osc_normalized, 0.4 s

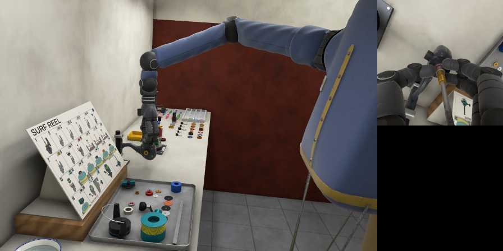R 764 -427 129, -6 7 -100, -60 80 9, 12, tips 0 -20 159, 15 13 160, -15 16 161. Base. Camera 376 808 578, 16 -95 -27, -98 -18 7

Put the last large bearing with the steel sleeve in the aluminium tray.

[0.003, -0.002, 0.034, 0.000, 0.000, 0.000, 1.00, 0.000, 0.000, 0.000, 0.000, 0.000, 0.000, 0.000, 0.000, 0.000, 0.000, 0.000, 0.000]
